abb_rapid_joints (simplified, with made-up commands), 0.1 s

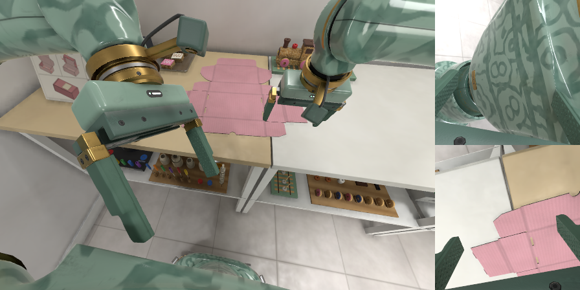R joints 120 35 -94 114 124 -106 112, 510 -120 924, 20 0 -98, 0 100 0, 110. L joints 115 48 -81 133 -51 77 -42, 264 61 1024, -62 -53 -58, -78 34 53, 110. Torso joints 185. Base. Head 10 55. Camera 210 12 1204, 56 10 -82, 17 -99 0
T_ROB_R: MoveAbsJ [120.1,35.0,-93.7,114.3,124.1,-105.5,112.3], v10, fine, tool0;
T_ROB_R: g_MoveTo 110.0;
T_ROB_L: MoveAbsJ [115.2,47.8,-81.2,132.7,-50.8,77.4,-42.4], v10, fine, tool0;
T_ROB_L: g_MoveTo 110.0;
Set_torso [184.5];
Set_base [0.0,0.0,0.0];
Set_head [9.7,55.4];

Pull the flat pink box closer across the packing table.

T_ROB_R: MoveAbsJ [119.9,34.9,-93.7,114.2,123.9,-105.4,112.2], v10, fine, tool0;
T_ROB_L: MoveAbsJ [113.4,48.4,-83.7,130.9,-34.2,61.0,-22.8], v300, fine, tool0;
Set_base [0.1,0.1,0.0];
